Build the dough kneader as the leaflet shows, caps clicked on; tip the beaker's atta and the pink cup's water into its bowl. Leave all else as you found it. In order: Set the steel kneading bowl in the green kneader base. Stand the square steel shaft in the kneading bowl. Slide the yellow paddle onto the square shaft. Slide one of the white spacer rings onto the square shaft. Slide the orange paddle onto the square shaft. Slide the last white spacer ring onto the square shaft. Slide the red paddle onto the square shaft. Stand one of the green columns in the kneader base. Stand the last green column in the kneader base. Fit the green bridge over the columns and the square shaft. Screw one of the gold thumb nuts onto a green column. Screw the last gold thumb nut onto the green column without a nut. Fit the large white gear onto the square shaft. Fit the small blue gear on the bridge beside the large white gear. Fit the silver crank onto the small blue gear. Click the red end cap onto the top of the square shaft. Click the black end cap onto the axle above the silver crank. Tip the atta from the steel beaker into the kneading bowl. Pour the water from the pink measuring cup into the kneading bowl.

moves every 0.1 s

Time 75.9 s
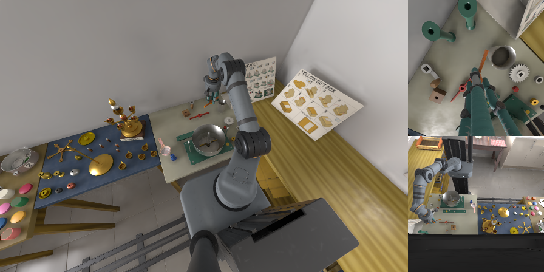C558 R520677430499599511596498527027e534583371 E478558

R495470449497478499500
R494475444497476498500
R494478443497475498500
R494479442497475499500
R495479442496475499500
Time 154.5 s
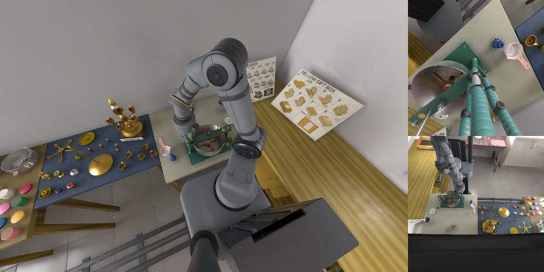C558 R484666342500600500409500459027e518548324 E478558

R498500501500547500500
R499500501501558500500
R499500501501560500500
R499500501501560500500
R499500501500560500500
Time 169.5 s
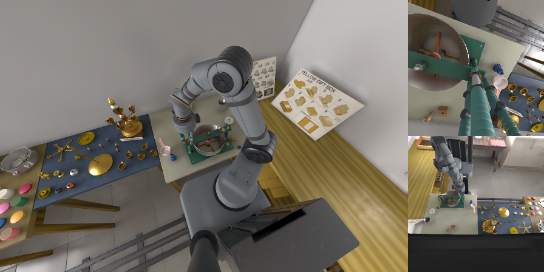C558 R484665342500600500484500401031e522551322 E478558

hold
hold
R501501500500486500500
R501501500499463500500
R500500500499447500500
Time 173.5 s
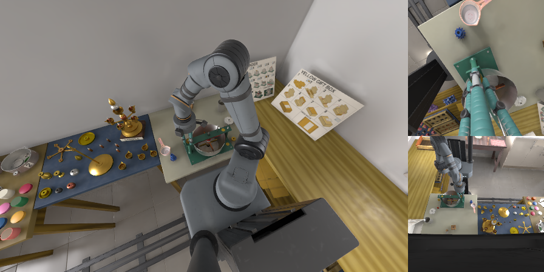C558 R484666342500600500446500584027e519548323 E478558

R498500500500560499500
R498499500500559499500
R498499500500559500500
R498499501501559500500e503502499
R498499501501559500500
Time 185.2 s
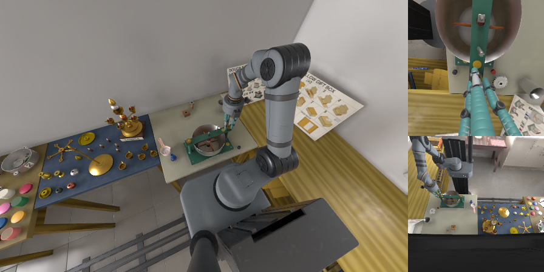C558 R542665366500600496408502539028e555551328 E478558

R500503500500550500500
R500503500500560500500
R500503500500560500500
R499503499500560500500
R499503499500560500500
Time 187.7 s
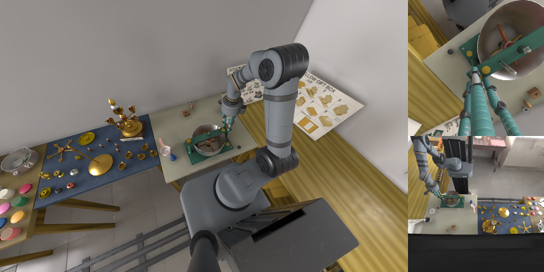C558 R542665366504600497415502448035e554551327 E478558

R500500500500502500500
R500499500500496500500
R500500500500475500500
R499500500500453501500
R499500499500443501500e502499493
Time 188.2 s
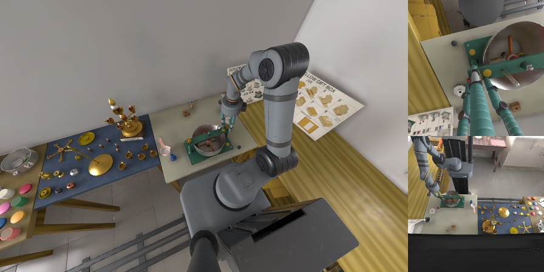C558 R542665366504600499447501415039e554550327 E478558

R500500499500441501500
R501500499500440501500
R501501500500441501500
R500501500500441501500
R500500499499441500500
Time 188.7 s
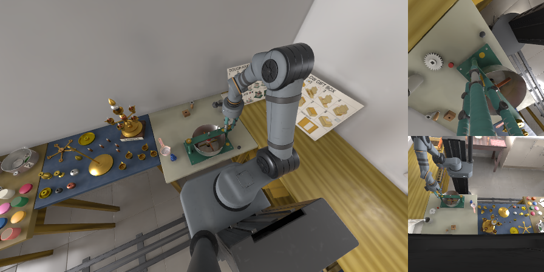C558 R542666365502600503554502416039e555549325 E478558

R500500500499441500500
R500500500499441500500
R501500500500441500500e504503497
R501500500500441500500
R501500499499441500500
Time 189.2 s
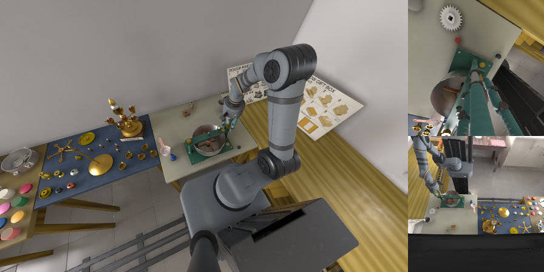C558 R542665366499600503599501511039e556549325 E478558

R499501501499441500500
R499501502499440500500
R500500500499440500500
R501500499500440500500
R500500500500441499500
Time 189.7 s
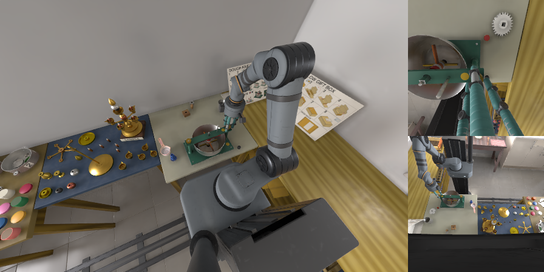C558 R542666366498600500532500595039e556549326 E478558

R500500501500441499500
R500501501500441500500
R500501500501441500500e500502499
R500500499501441500500
R500500499501441499500
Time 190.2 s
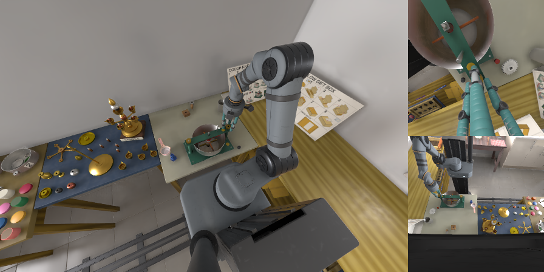C558 R542666366499600500429500571039e556549327 E478558

R500500500501445499473
R500500501500465500500
R500500500
hold
R499500500500500500500
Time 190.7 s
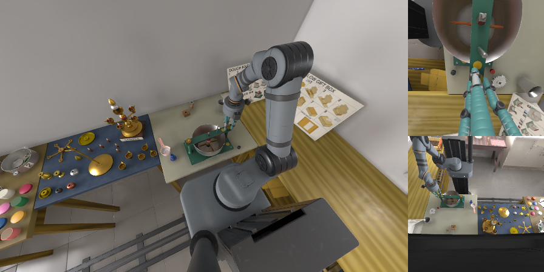C558 R542666366500600500407500536028e555549327 E478558

hold
R499500501500504500500
R499500500500525500500
R499500500500548500500
R499500501500558500500e501502499
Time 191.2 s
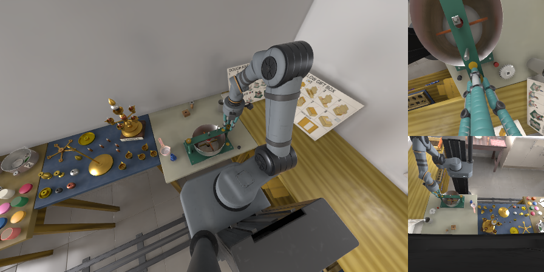C558 R543666365500600500433500574027e555549327 E478558

R499500501500559500500
R499500501500560500500
R499500501500559500500
R499500501500559500500
R499500501500559500500e501502499
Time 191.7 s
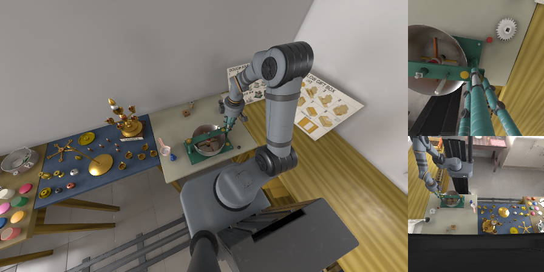C558 R542666365500600500538500592027e555549327 E478558

R499500501500559500500
R499500501500559500500
R500500501500560500500
R500500501500559500500
R500500501500559500500
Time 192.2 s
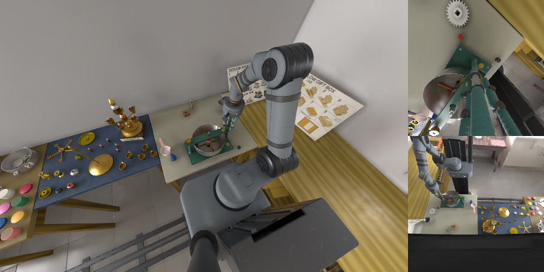C558 R542666366500600500600500506027e556550326 E478558

R500500500500559500500
R500500500500559500500e501503498
R500500500500560500500
R500500500500560500500
R500500500500559500500
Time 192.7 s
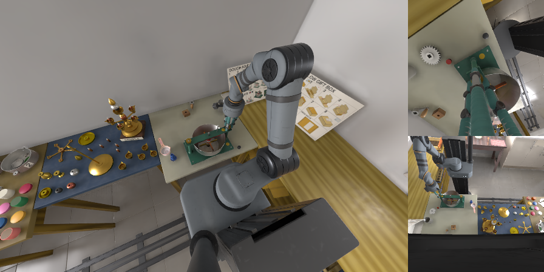C558 R542666366500600500558500419027e556550326 E478558

R500500500500559500500
R500500500499559500500
R499500500500559500500e501503498
R499500500500559500500
R499500500500559500500
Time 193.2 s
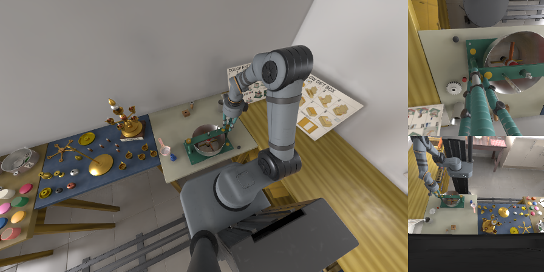C558 R542666366500600500443500418027e556551326 E478558

R499500500500556500500
R499500500500534500500
R499500500500512500500
hold
hold
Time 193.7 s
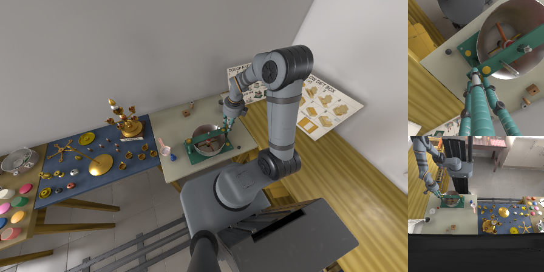C558 R542666366500600500414500449027e556551326 E478558

R499500500500500500512
hold
hold
hold
R500500500500495500500
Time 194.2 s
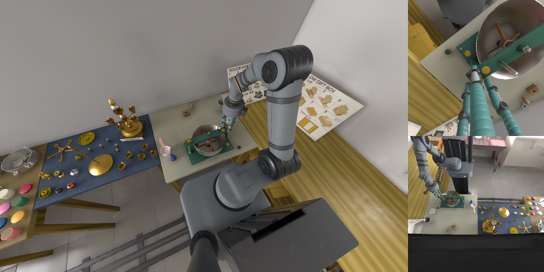C558 R542666366500600500415500448039e556551326 E478558

R500500500500475500500
R500500500500453500500
R500500500500443500500
R500500500500440500500
R500500500500441500500
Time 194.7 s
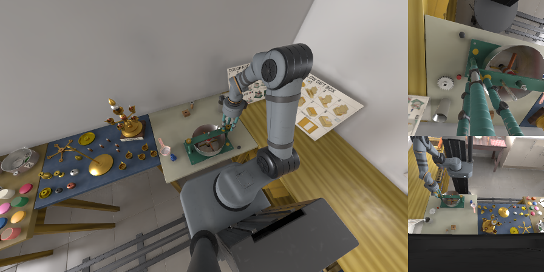C558 R542666366500600500489500401039e556550326 E478558

R500500500500441500500
R500500500500440500500e501501498
R500500500500440500500
R500500500500441500500
R500500500500441500500
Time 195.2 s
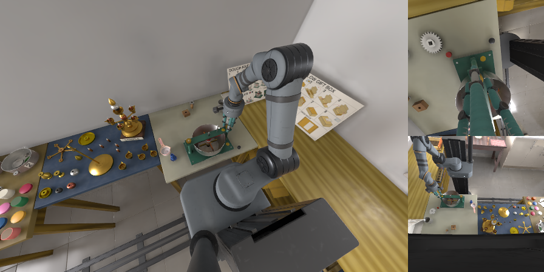C558 R542666366500600501585500447039e556550326 E478558

R500500500499441500500
R500500500499441500500
R500500500500441500500
R500500500500441500500
R500500500500441500500e501503499
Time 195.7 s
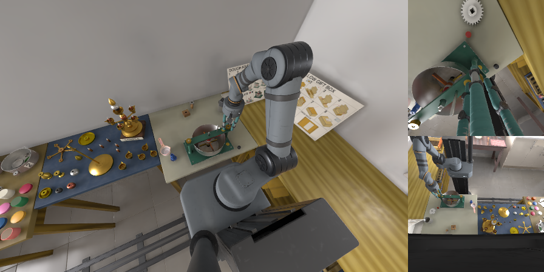C558 R542666366500600500584500554039e555549327 E478558

R500500500500441500500
R501500499500441500500
R500500500500440500500
R499500501500441500500
R500500500500441500500
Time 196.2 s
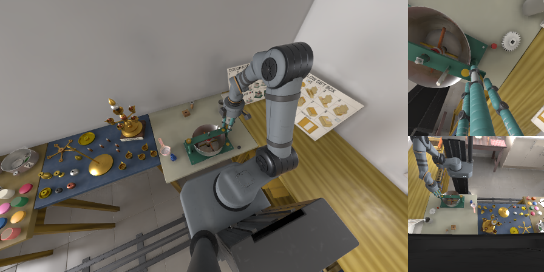C558 R542666366500600501500499600039e556549326 E478558

R501500500500441500500
R500500500500441500500
R500500500500440500500
R500500500500445499473e500501498
R500500500500466499500
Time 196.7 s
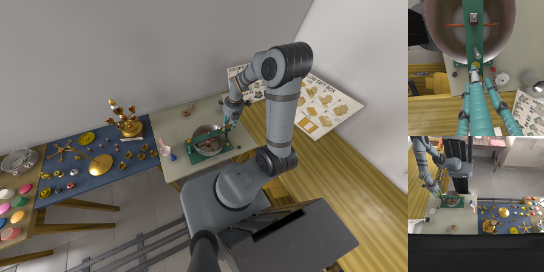C558 R542666366500600500408500540037e555549326 E478558

R500500499500487500500
hold
hold
R499500501500501500500
R499500501500505500500
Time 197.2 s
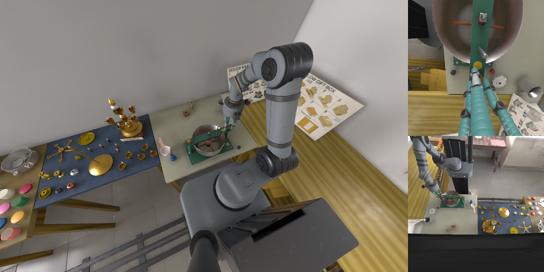C558 R542666365500600500407500536027e555550326 E478558

R499500501500525500500
R499500501500547500500
R499500501500558500500
R499500501500560500500
R499500501500561500500
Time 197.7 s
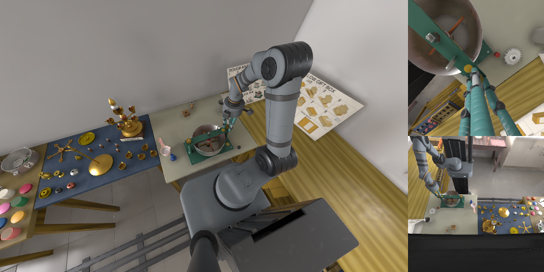C558 R542666365500600500471500596027e555549327 E478558

R499500501500561500500e501503499
R500500501500560500500
R500500501500560500500
R500500501500560500500
R500500501500560500500
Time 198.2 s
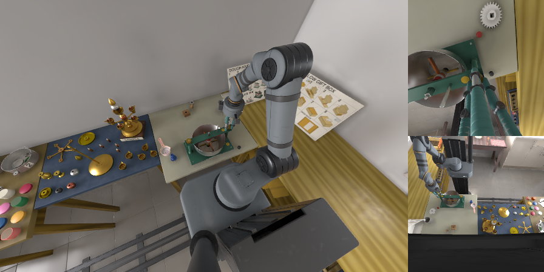C558 R542666366500600500574500567027e556550326 E478558

R500500500500559500500
R500500500500559500500
R500500500500559500500e501503499
R500500500500560500500
R500500500500560500500
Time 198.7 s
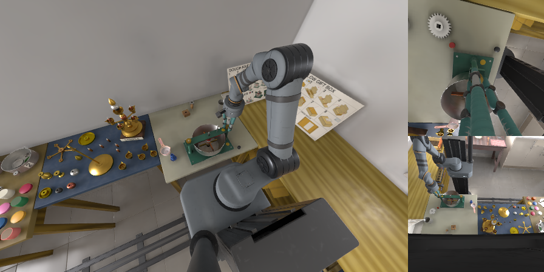C558 R542666366499600500593501462027e556550326 E478558

R500500500500560499500
R499500500500559499500
R499499500500559500500
R499499500500559500500e501502498
R499499500500560500500
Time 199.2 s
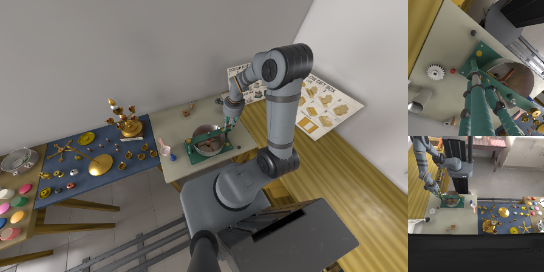C558 R542666366500600500506500400027e556550326 E478558

R499499500500560500500
R499499500500559500500
R499499500500559500500
R499499500500555500511
R499499500500535500500
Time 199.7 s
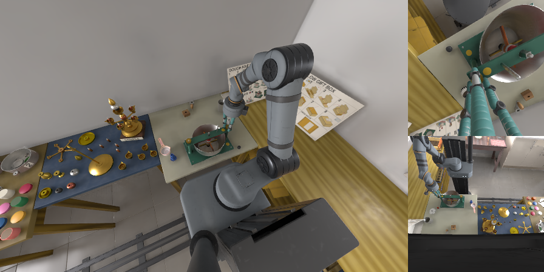C558 R542666366500600500420500440029e556550326 E478558

hold
hold
R500500500500496500500
R500500500500475500500
R500500500500453500500e501503499
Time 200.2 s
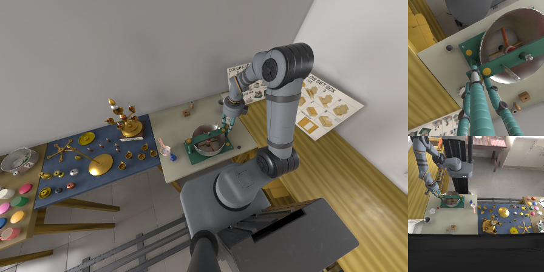C558 R542666366500600500423500436038e556550326 E478558

R500500500500442500500
R500500499500440500500
R500500500500441500500
R500500501500441500500
R500500500500441500500
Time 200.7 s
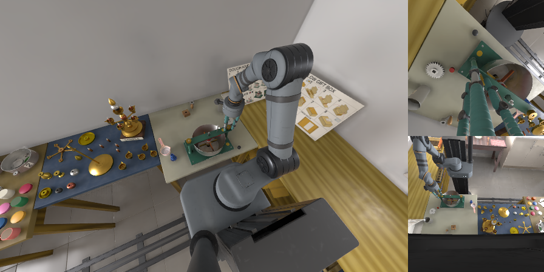C558 R542666366500600500523500403039e556550326 E478558

R500500499500441500500
R500500500500441500500
R500500501500441500500
R500500500500441500500e501503499
R500500500500441500500
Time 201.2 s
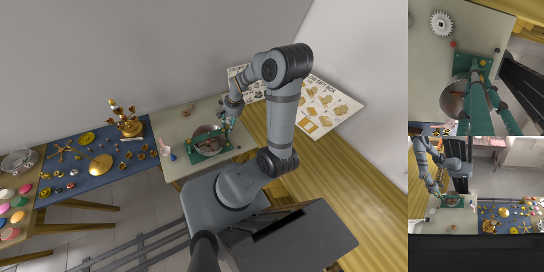C558 R542666365500600500599500489039e556550326 E478558

R501500499500441500500
R500500500499440500500
R499501501499440500500
R500500501500441500500
R501500500500441500500
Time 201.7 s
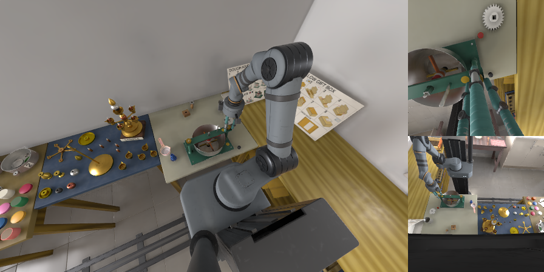C558 R542666366500600500553500585039e555550326 E478558

R500500499500440500500
R500500500500441500500
R500500500500441500500e501501498
R500500500500441500500
R500500499500440500500
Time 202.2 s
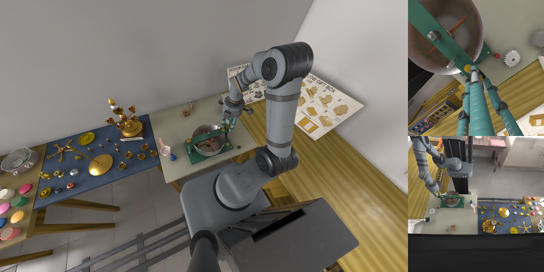C558 R542666366500600500447500585039e555549327 E478558

R500500500500440500500
R500500500500445500500
R500500500500466500500
hold
hold
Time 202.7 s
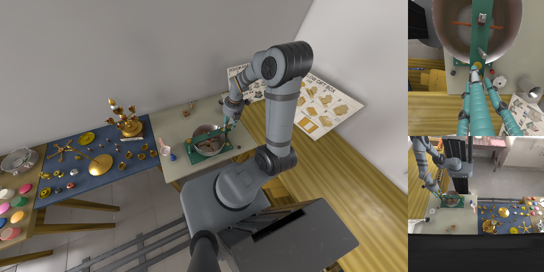C558 R542666365500600500407500536038e555549327 E478558

hold
R500500500500500500473
hold
hold
hold
hold
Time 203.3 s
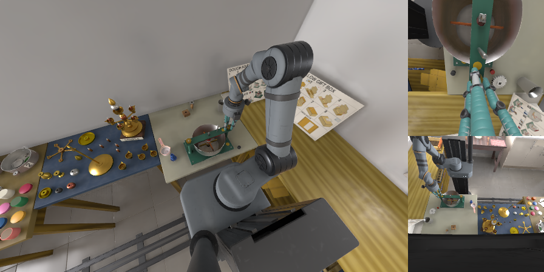C558 R542666365500600500407500536028e555549327 E478558

hold
R500500501500513500500
R500500501500537500500
R500500501500554500500e501501499
R500500501500559500500
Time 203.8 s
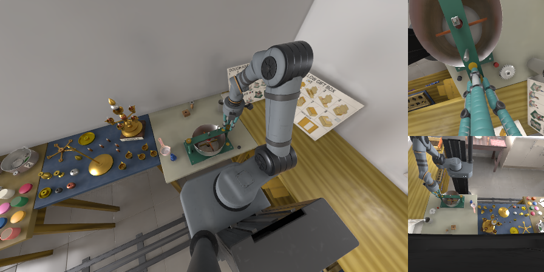C558 R542666365500600500434500575027e556549327 E478558

R500500500500559500500
R500500500500559500500
R500500500500559500500e501501498
R500500500500559500500
R500500500500559500500
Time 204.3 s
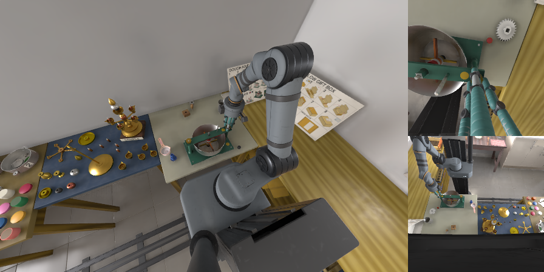C558 R542666366500600501538500592027e555550326 E478558

R500499500499559500500
R500499500499559500500
R499499500500559500500e501503498
R499499500500559500500
R499499499500559500500
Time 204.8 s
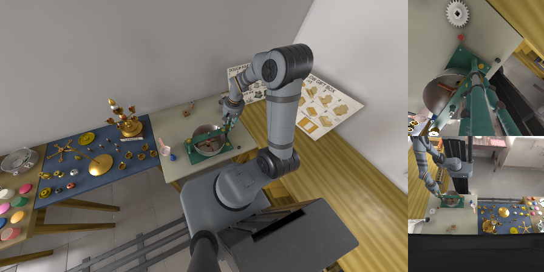C558 R542666366500600500600500506027e555550326 E478558

R499499500500560500500
R499499500500559500500
R499499500500559500500
R499499500500559500500
R498499500500559500500
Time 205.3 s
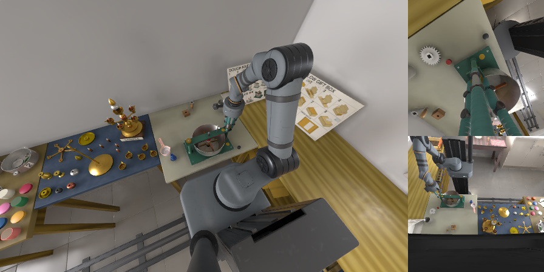C558 R543666365500600500549500413027e556550326 E478558

R498499500500559500500e500502499
R498499500500559500500
R499499501500559500500
R499499501500560500500
R499499501500560500500
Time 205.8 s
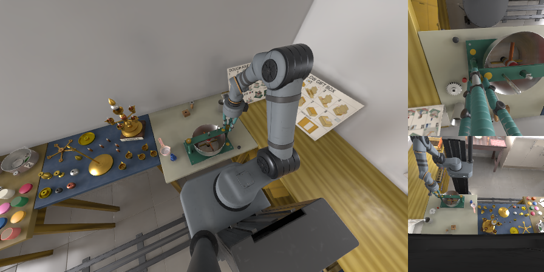C558 R543666365500600500443500418027e556550326 E478558

R499499501500546500511
R499499501500522500500
hold
hold
hold
